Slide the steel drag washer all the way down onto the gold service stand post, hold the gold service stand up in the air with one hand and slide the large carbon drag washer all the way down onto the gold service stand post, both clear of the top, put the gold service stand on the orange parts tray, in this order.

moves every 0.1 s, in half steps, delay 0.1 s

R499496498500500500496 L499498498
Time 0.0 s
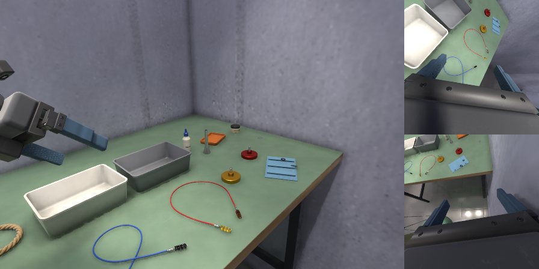C521 R647540381439565545561502579110e739505244 L448546345552566554585463463110e357565221

R482498509499500498500
R452502526498502497491
R427508543496502495500
R417508553495502494494 L499498498
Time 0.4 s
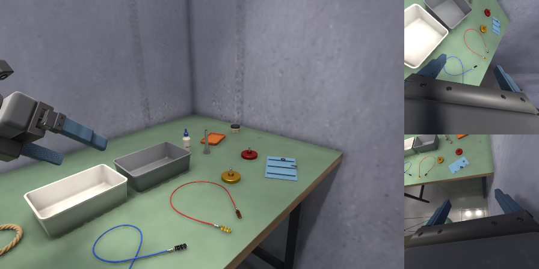C521 R636541388441567544561502579095e738515256 L448546345552566554585463464110e357565222

R413510558495504494500
R412512559495504494495
R419516561497504492500
R422520566497504492495e440572626 L499498496
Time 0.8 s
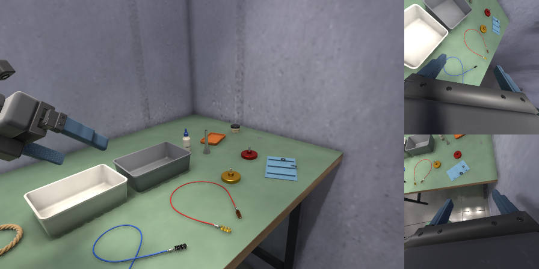C521 R619545401446572543564502577085e730536282 L448546345552566554585463463110e357565221

R426526568495504494500
R430528570495504494494
R433530571495504494500
R431530572495502494495
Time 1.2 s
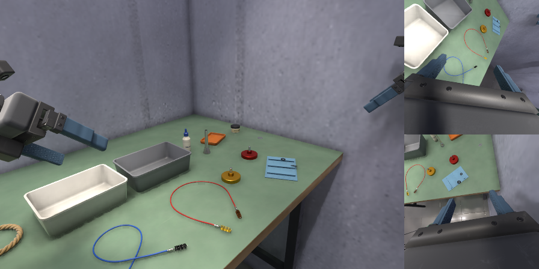C521 R605551415449576541565502576079e716548305 L448546345552566554585463464110e357565221

R431530572497502492500
R433530571497504492495 L499498496
R433530571495504494500
R436528571496504495495
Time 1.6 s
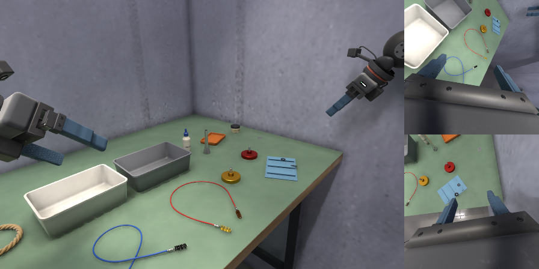C521 R589558433455580539567502574064e700554324 L448546345552566554585463464110e357565221

R434530572496504495500
R435530574497504492495
R437530573497504492500
R435530574495502494494
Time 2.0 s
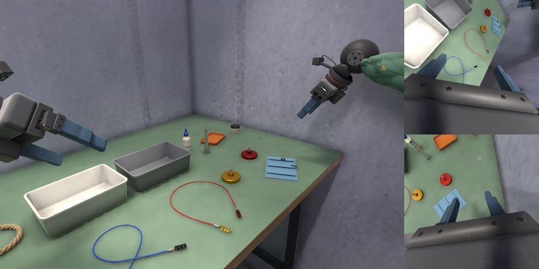C521 R576565447459583538569501572059e682556339 L448546345552566554585463464110e357565221

R440532573496502495500
R442534576496504495495
R449536579497504492500
R450538580497504492495
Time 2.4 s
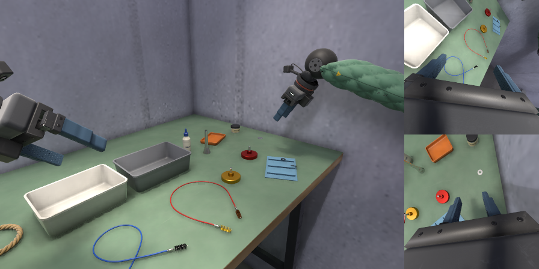C521 R562572464464586535570501571048e662555351 L447546345552566554585463464110e357565221

R455538579496504495500
R455540579496504495500
R467538563498504494500
R484540535
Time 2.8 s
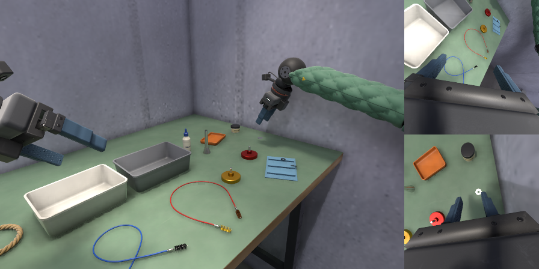C521 R552583481469589532572500569043e642553360 L447546345552566554585462463110e357565221

R500530513
R505518504 L505494496
hold
R503500498
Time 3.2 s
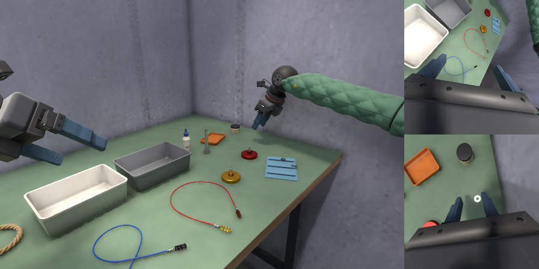C521 R552586483469589533572500569043e640554360 L448546345552566554585463464110e357565221

R502500499
L500498497
hold
R502496496
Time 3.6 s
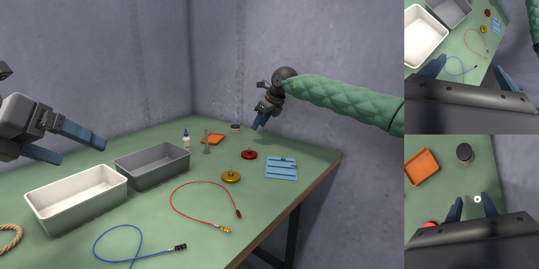C521 R552587483469589533572500569043e640554360 L447546345552566554585462463110e357565221

R502496496500500500495
R504502499494500495500
R505512504485500486491
R502518503478500481500
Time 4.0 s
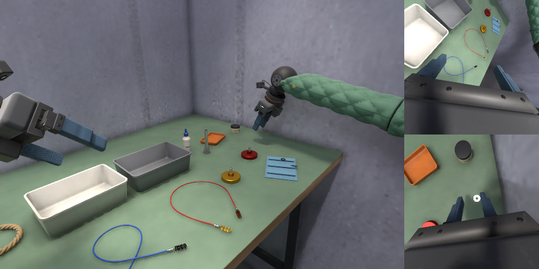C521 R552588483473592529572500569034e636552362 L448546345552566554585463463110e357565221

R504520502476500478497
R507516502478500477500
R508516501478500477496
R508516501478500477500
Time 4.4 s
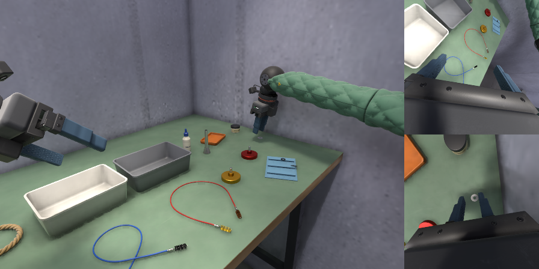C521 R553594484490599510572500569027e621545366 L448546345552566554585463463110e357565221

R508516501479500478500
R504514499484500482500
R504518495
R504516495499500498500 L503496498
